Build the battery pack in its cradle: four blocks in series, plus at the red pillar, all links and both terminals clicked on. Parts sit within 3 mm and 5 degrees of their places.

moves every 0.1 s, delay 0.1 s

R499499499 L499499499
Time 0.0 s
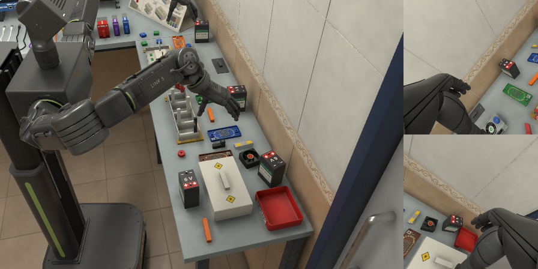C543 R512669453500600500600500501081t513490603i518589604m503590605r489590602l476588586e437630396 L482666585500600500400500498081t513510603i518411604m503410605r489410602l476412586e394644616

R499500499
hold
Re501497500 L498500499e501498501
Re502495499 Le500497502
Re502492498 Le501496503
Re502491498 Le501495504
Re503490498 Le501495504
Re503488498 Le501494504
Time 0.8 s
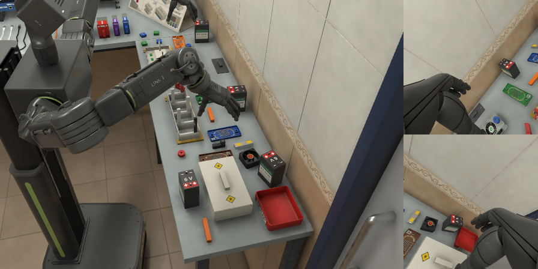C543 R512669453500600500600500501081t513490603i518589604m503590605r489590602l476588586e438628395 L482666585500600500400500499081t513510603i518411604m503410605r489410602l476412586e394643617

Re504486498 Le501493505
Re504484498 L499500499e502493505
Re505483498 Le502493506
Re505482498 Le502493506
R498501499e506482498 Le502494506
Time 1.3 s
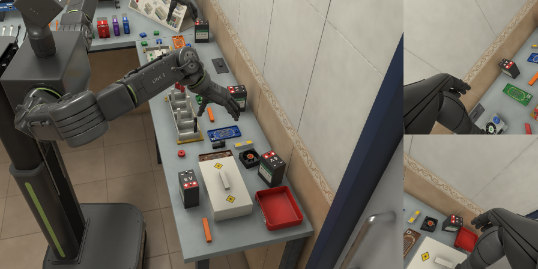C543 R512669453500600500600500501081t513490603i518589604m503590605r489590602l476588586e439621394 L482666585500600500400500499081t513510603i518411604m503410605r489410602l476412586e394641619

Re506481498 Le502495505
Re506481499 Le502496505
Re506482499 Le503498505
Re507482499 Le503501504
Re507482500 Le505506504
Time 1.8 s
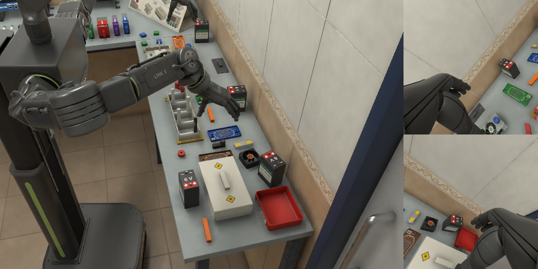C543 R512670453500600500600500501081t513490603i518589604m503590605r489590602l476588586e441614394 L482666585500600500400500498081t513510603i518411604m503410605r489410602l476412586e395640622

Re507482500 Le506512502
Re507482501 Le508519500
Re507483501 Le507519498
R499499500e507483501 Le505514497
Re508484501 Le501508496
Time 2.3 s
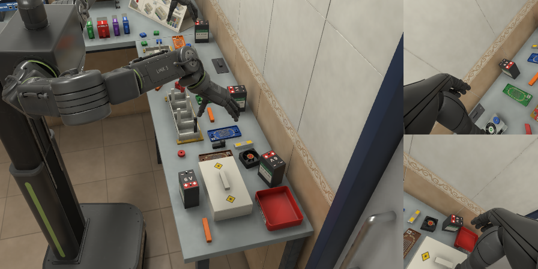C543 R512670453500600500600500501081t513490603i518589604m503590605r489590602l476588586e444607394 L482666585500600500400500499081t513510603i518411604m503410605r489410602l476412586e398647622

Re508483501 Le499502496
R498499499e508483501 Le497498496
Re508483502 Le496494496
Re508484502 Le496492496
Re507487502 Le496492497
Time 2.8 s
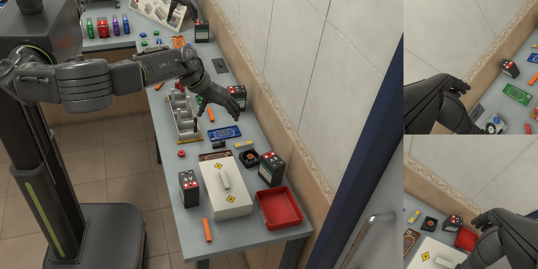C543 R512670453500600500600500501081t513490603i518589604m503590605r489590602l476588586e447600394 L482666585500600500400500499081t513510603i518411604m503410605r489410602l476412586e397647620

Re506490502 Le497492497
R499499499e505492502 L498498499e497493498
R499498499e504493501 Le498494498
Re503495501
hold
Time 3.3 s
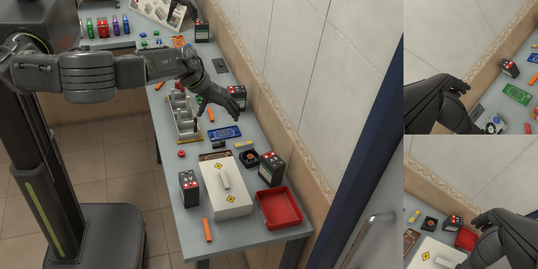C543 R512670453500600500600500501081t513490603i518589604m503590605r489590602l476588586e448597394 L482666585500600500400500498081t513510603i518411604m503410605r489410602l476412586e396645619

hold
hold
hold
B502503499
B509513497
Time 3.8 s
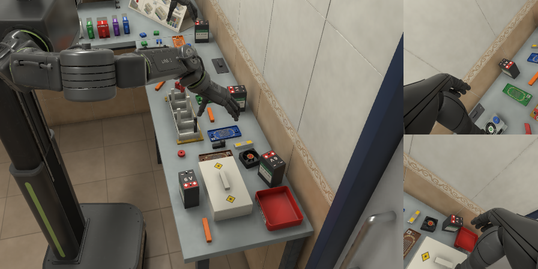C543 R512669453500600500600500501081t513490603i518589604m503590605r489590602l476588586e449596395 L482666585500600500400500499081t513510603i518411604m503410605r489410602l476412586e396644619

B519526494
B528536492
B532542491
B531542491
B527537492
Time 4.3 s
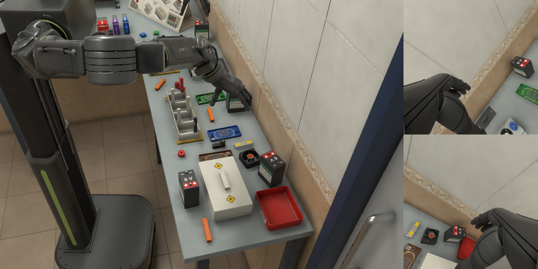C543 R526670469499600500600501498081t513490603i518589604m503590605r489590602l476588586e460596411 L500667601499600500400499501081t513510603i518411604m503410605r489410602l476412586e413644637

B519526495
B509512498
hold
hold
hold
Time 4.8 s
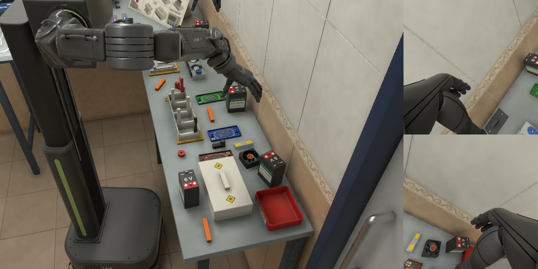C543 R529669473500600500600500497081t513490603i518589604m503590605r489590602l476588586e463596416 L504666606500600500400500502081t513510603i518411604m503410605r489410602l476412586e419644644

hold
hold
hold
hold
hold
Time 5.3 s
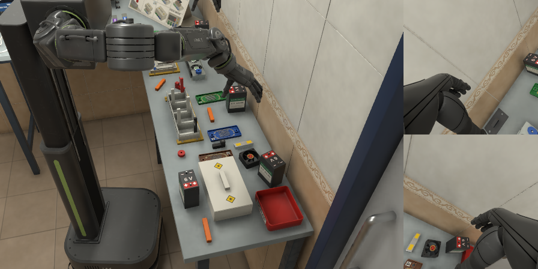C543 R530669474500600500600500497081t513490603i518589604m503590605r489590602l476588586e464596417 L505666607500600500400500502081t513510603i518411604m503410605r489410602l476412586e419644644

hold
hold
hold
L500500501
hold
